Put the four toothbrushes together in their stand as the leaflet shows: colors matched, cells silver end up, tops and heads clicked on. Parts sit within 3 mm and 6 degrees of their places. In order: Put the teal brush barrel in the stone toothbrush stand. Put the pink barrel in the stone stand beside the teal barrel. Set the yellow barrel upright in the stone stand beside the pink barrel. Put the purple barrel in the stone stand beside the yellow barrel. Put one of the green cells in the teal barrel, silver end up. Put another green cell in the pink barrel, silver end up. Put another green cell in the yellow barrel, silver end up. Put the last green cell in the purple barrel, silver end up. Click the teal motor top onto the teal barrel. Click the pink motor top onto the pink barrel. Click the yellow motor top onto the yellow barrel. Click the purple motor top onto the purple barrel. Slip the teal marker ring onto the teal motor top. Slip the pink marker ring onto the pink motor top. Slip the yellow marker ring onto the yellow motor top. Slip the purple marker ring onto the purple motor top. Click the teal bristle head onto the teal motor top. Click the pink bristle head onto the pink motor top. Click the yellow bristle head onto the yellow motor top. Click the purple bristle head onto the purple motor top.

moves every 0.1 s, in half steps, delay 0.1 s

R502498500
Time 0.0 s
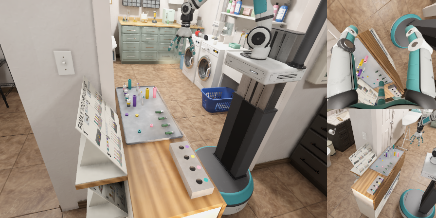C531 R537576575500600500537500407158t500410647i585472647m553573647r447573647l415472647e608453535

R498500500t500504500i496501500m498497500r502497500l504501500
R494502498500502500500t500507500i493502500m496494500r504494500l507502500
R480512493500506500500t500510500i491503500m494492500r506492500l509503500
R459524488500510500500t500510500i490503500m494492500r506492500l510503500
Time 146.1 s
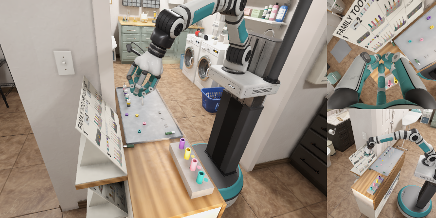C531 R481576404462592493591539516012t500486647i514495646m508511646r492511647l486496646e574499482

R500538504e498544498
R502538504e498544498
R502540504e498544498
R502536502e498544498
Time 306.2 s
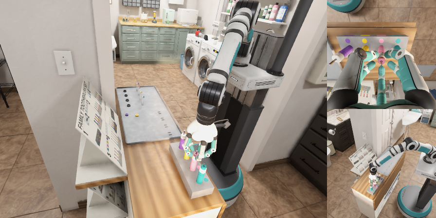C531 R542621378500600500440500420033t500475647i524493647m514520647r486520647l477492647e581507458

R475440544500498500500
R456460571
R443486586
R443506590
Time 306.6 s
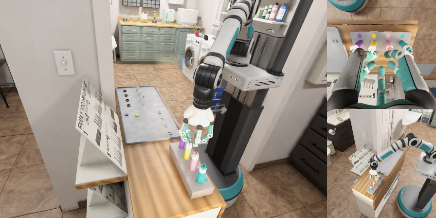C531 R536610387500600500441500419033t500475647i524493647m514520647r486520647l477492647e580498465

R443516590500498500500
R443520590
R443524590
R445524589502498502500
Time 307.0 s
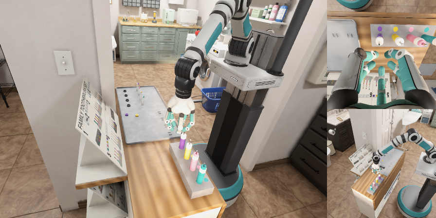C531 R522613406500600499441500419033t500475647i524493647m514520647r486520647l477492647e574493474

R445524587
R443524588500498500500
R443524588500498500500
R445524589500498500500
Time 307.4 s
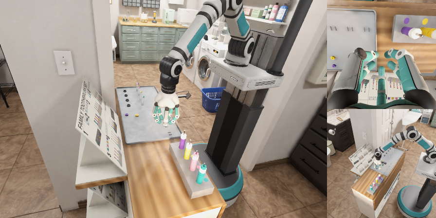C531 R507620427500600500443500418033t500475647i524493647m514520647r486520647l477492647e565493482

R445524589
R443524588500498502500
R443524588
R443522590502498500500
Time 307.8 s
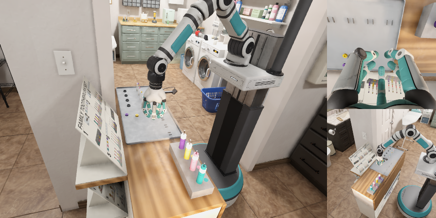C531 R494626446500600499444500417033t500475647i524493647m514520647r486520647l477492647e557495490

R443522590502498500500
R443524588500498502500
R445526587
R447526583
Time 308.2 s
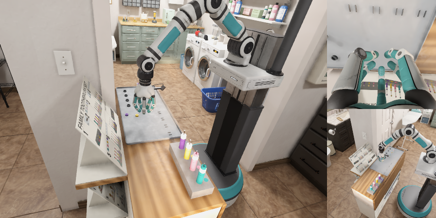C531 R481632465500600500445500416033t500475647i524493647m514520647r486520647l477492647e548500498

R458536567
R473542546
R487534523
R498518508500498500500
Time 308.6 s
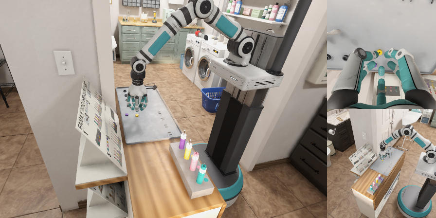C531 R473639477500600500445500416033t500475647i524493647m514520647r486520647l477492647e543506502

hold
hold
hold
hold
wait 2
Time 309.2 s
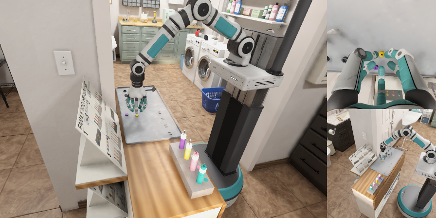C531 R472641478500600500446500416033t500475647i524493647m514520647r486520647l477492647e542508502

R502500500
R502506500
R502518502
R502530502
R502534502
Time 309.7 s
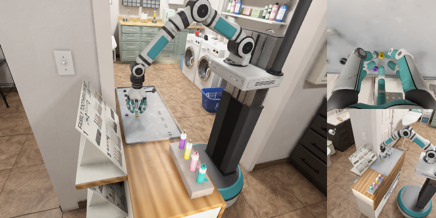C531 R472644478500600500446500416033t500475647i524493647m514520647r486520647l477492647e541509502

R502534502
R502522502
R502508502
R502502502
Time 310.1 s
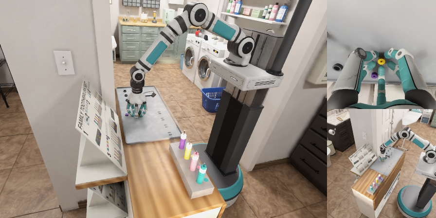C531 R472650477500600500446500416033t500475647i523493647m514520647r486520647l477492647e539514501

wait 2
Rt500504500i496501500m498497500r502497500l503501500
R502504502t500506500i495502500m497496500r503496500l505502500
Ri495502500m497495500r503496500
Rt500506500i495502500m497495500r503496500l505502500
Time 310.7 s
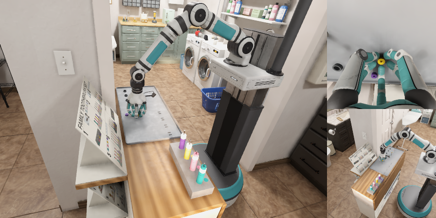C531 R472650477500600500446500416024t500480647i519494647m512516647r488516647l481494647e539514501

Rt500505500i495502500m497496500r503496500l505502500
Rt500505500i495501500m497496500r503496500l505502500
Rt500505500i495501500m497496500r503496500l505502500
Rt500501500i494502500m499500500r501499500l501500500
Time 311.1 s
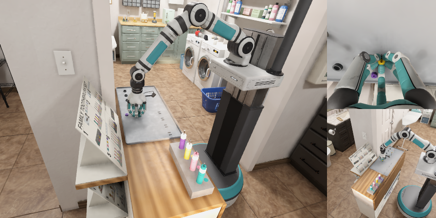C531 R472650477500600500446500416016t500485647i515495647m510513647r491513647l485495647e539514501

Rt500503498i496501498m497497498r502497498l504501498
Rt500505497i494502496m495494496r504494496l507502496
Ri495501496
Rl506503497
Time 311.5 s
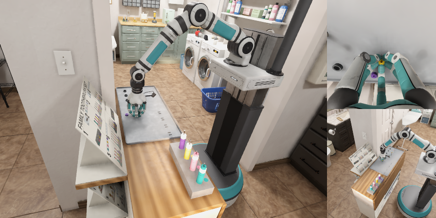C531 R472650477500600500446500416014t500485647i514496647m509512647r491513647l485495647e539514501

Rt500504498m496495497r504495497
hold
hold
R502500504
R502492502
